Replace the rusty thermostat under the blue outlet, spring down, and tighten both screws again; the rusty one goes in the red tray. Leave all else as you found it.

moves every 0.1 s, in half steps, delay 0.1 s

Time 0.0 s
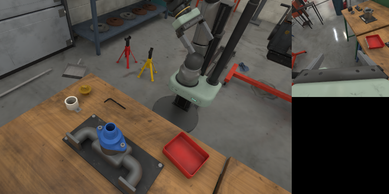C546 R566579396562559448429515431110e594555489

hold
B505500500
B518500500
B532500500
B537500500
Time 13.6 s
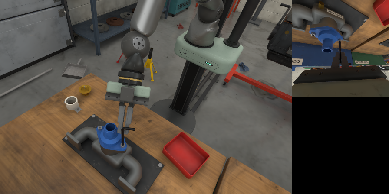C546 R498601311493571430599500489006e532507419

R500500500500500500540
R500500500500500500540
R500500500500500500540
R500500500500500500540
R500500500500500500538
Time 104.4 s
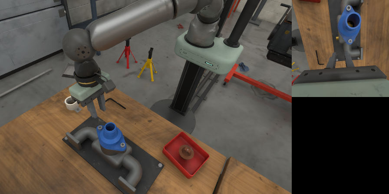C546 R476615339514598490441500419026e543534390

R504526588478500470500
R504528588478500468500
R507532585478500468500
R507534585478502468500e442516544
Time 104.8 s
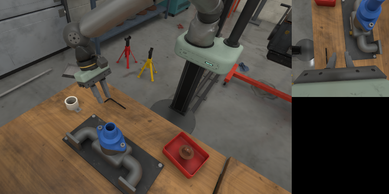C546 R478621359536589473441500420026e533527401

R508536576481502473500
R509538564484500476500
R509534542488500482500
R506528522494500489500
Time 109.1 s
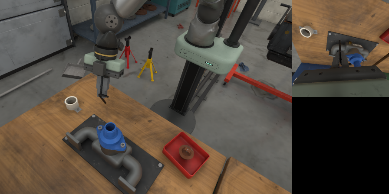C546 R478604345492592462598500479006e544503413

R504466435457432496500
R505470439462438492500
R504482452473456492500
R503494465481472493500
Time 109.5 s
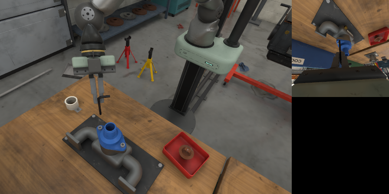C546 R479597331519577439595500530006e527510422

R502506473
R499514480
R501510487
Re504504491
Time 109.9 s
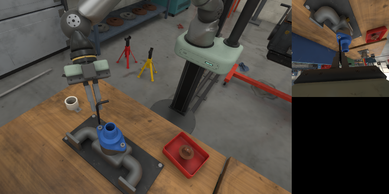C546 R479597325529571436591500541006e522519420

hold
hold
R502508501
R503514499502498501500
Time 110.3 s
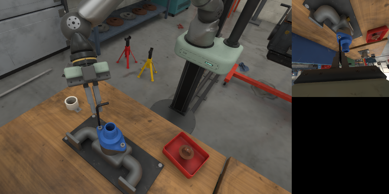C546 R479598324529571436591500541006e522519419

R501514498
R500510500
R500506500
R500504500
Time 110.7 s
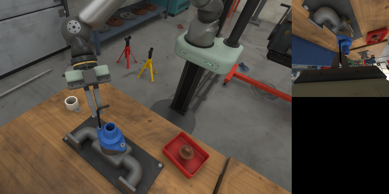C546 R479601324529571436591500542006e522520418

R500504500
R500506500
hold
hold
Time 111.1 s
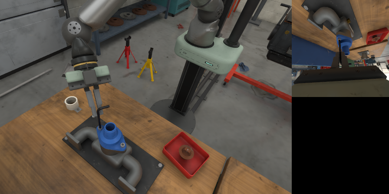C546 R479601324529571436591501542006e521521418

R500498500
R500490500
R500482500
R500482500
R500490500
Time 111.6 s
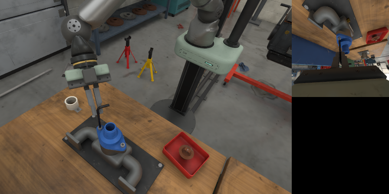C546 R479599324529571436591500542006e522520418

hold
hold
R498508499500490500500
R498514499502480501500
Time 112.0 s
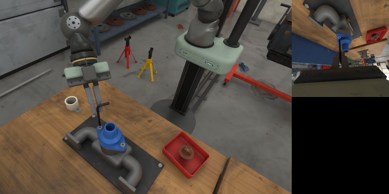C546 R479598324529571436591500542006e522519418

R498514499502486501500
R500508500500496500500
R502504501
R500506500
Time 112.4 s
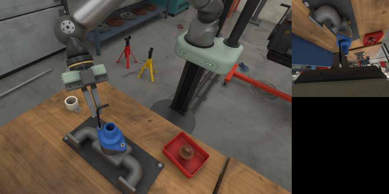C546 R479600324535572440586500550006e520524417

R500506500500502500500
R500504500500506500500
R499504502500514500500
R499504502500520500500
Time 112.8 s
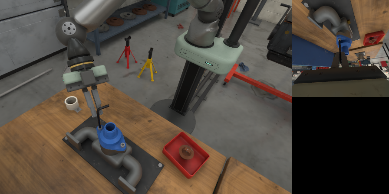C546 R479601324534572439587501549006e520524417

R502504501502524501500
R502504501503524499500
hold
R499504502500504500500
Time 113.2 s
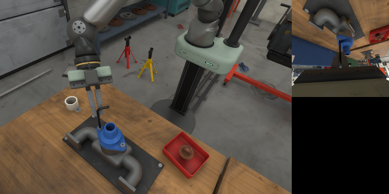C546 R479601324523572434594500533006e523517419

hold
R500504500502500501500
hold
hold
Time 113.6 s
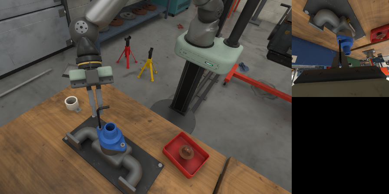C546 R479601324522571433595500532006e523517419

R500496500500498500500
R498488499500494500500
R499482497500488500500
R500484500500482500500
